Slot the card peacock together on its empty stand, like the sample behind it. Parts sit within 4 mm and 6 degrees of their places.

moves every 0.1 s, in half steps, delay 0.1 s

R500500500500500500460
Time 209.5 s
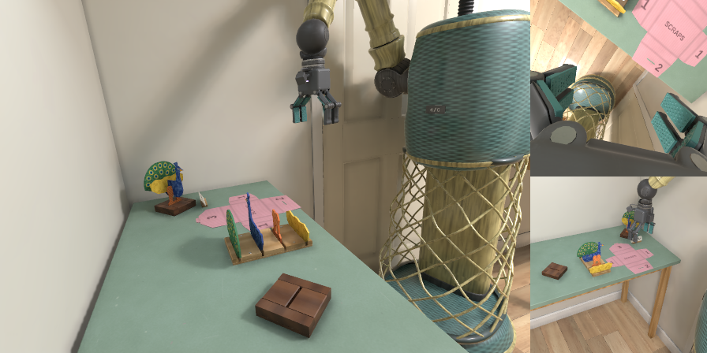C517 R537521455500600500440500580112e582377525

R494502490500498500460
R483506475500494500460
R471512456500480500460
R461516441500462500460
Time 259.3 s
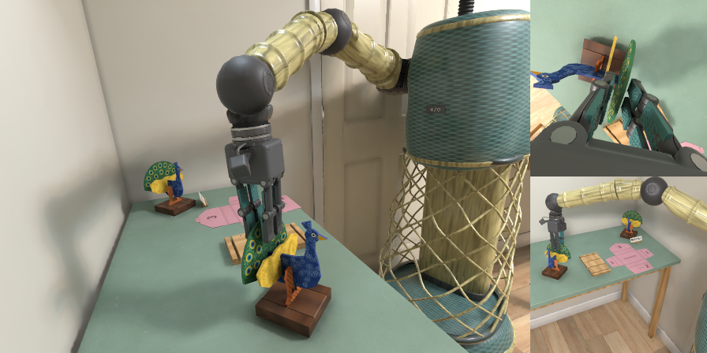C517 R496551356504600498415504552022e549462459

R502498500
hold
R500500500500500500478
hold
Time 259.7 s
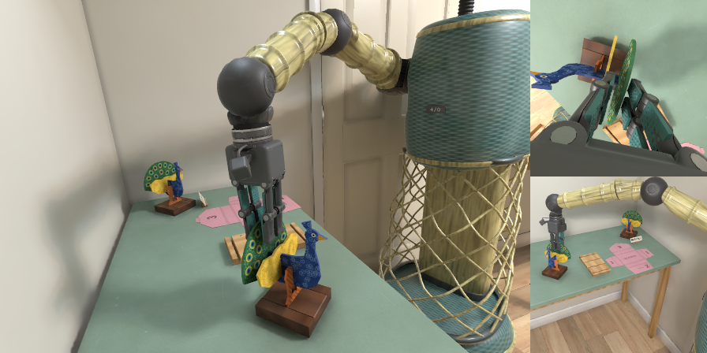C517 R497551356504600498415504552022e549462459

hold
hold
R502498500501500502500
R505498497504502507500
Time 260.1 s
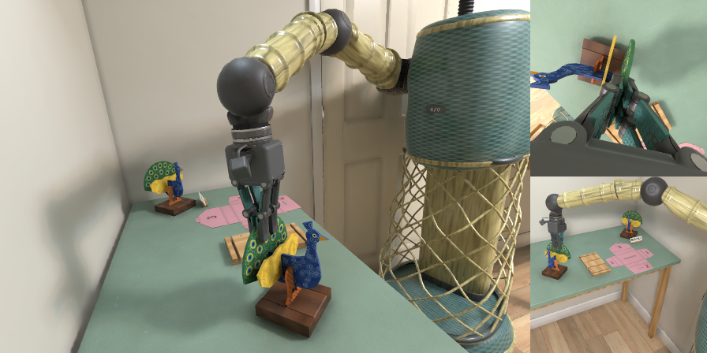C517 R497551356503600499415503552003e549461459

R510496492507502514500
R514496491508502516500
R517496490509502514500
R512498493507500512500
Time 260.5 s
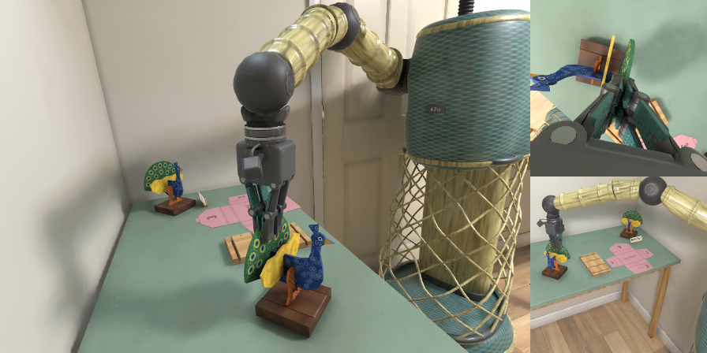C517 R499550354493600505416492553003e555459454

R510500494506498510500
R505500497504500507500
R502502499501500502500
R493506504496500493500
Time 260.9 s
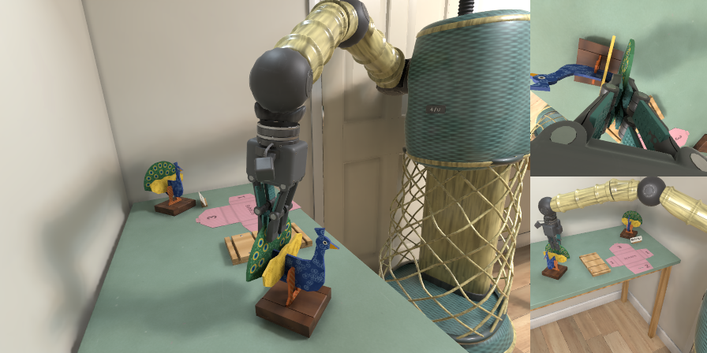C517 R501550353488599508416486553003e558458452

R487508509491500486500
R486510509491500486500
R488508507492500490500
R493506504496500493500
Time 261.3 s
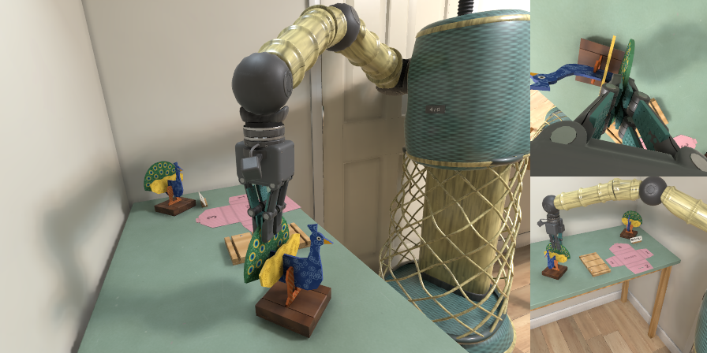C517 R498551355498600501415497553003e553460456

hold
R498504501499500498500
R500504500
hold
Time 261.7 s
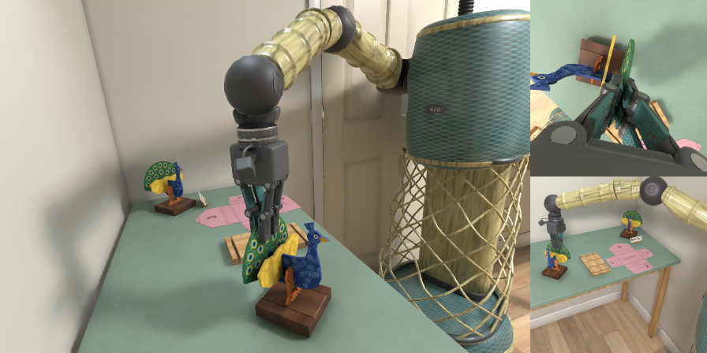C517 R497551356500600500415500553003e551460457

hold
R500502500
hold
R500500500498502500500
hold
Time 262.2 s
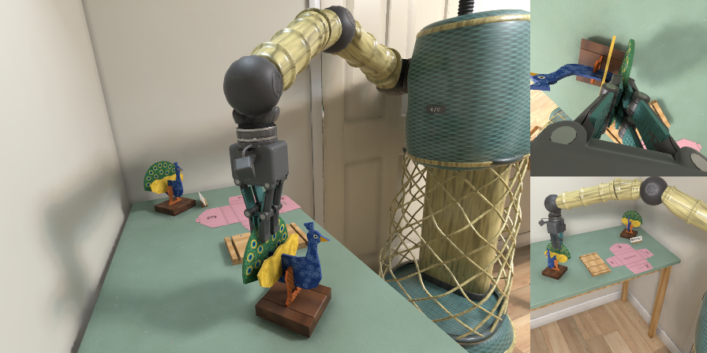C517 R497551356500600500415500553003e551460458

R500500500500500500500
hold
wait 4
R500500500500500500510
hold
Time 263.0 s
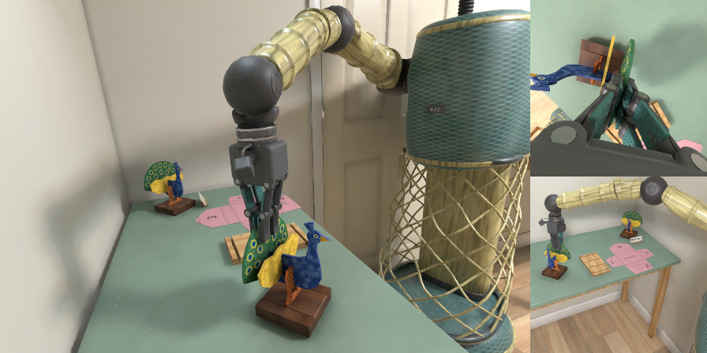C517 R497551356500600500415501553005e551460458

hold
R500500500
R500492500
R500480500e494494507
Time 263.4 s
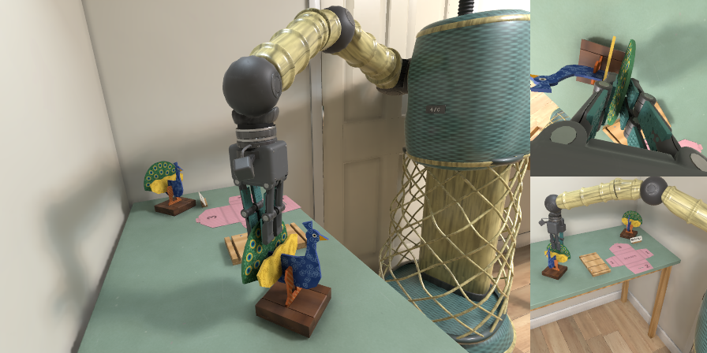C517 R497551356500600500415501553016e551460458

R500456500
R500430502
R500432500
R502464500
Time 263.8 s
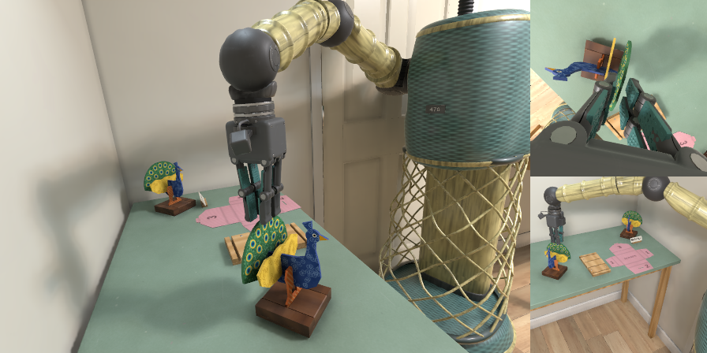C517 R497538356500600499415500553016e551454460

hold
hold
hold
R500516502499500498506
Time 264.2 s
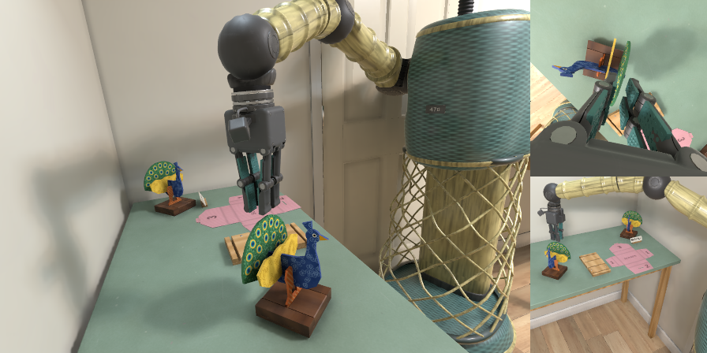C517 R497538356500600500415501553016e551454460

R497536503497500495500
R496548501
R500548500500498498500
R504542499
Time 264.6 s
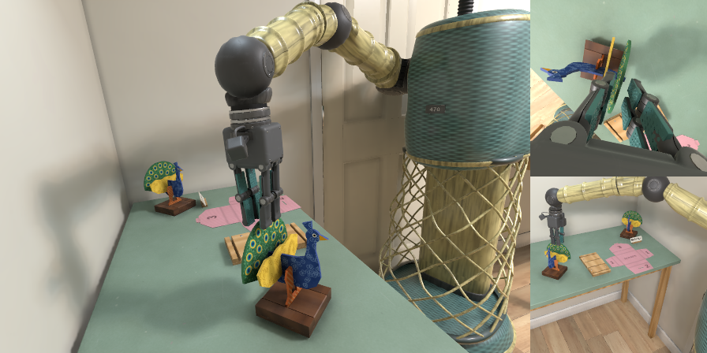C517 R496547356503600499415503553022e550459459

R502532499500500500500
R502518500
hold
hold
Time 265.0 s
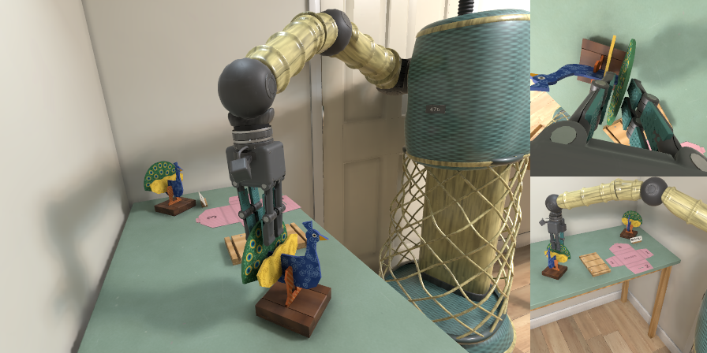C517 R497551356503600499415503553022e549462459

R500498500
hold
R500500500500500500478
hold
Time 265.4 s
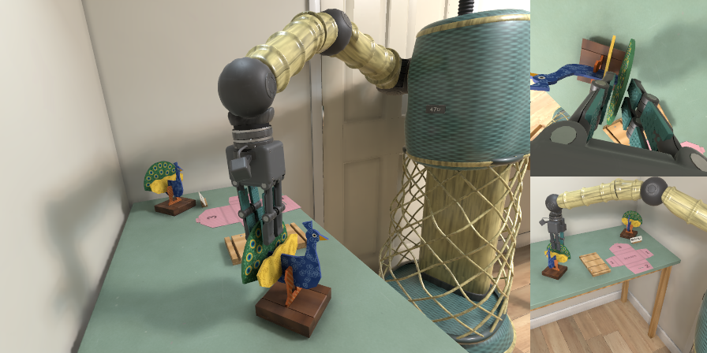C517 R497551356503600499415503553017e549462459

hold
R500500500
R502500499501500502500
R507498496506500510500
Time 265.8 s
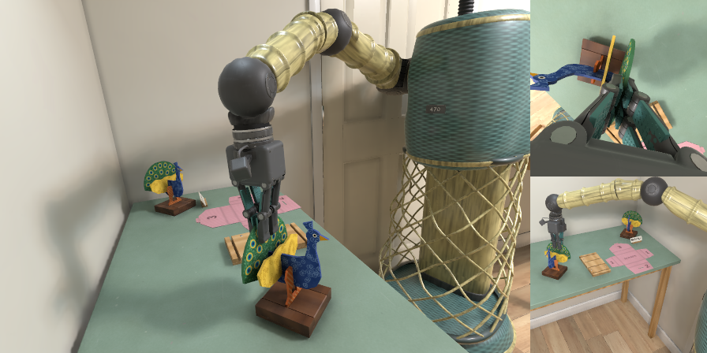C517 R497551356503600499415503553003e550461458

R512496493509500513500
R517496490511500515500
R514498491509500514500
R512498495507500512500
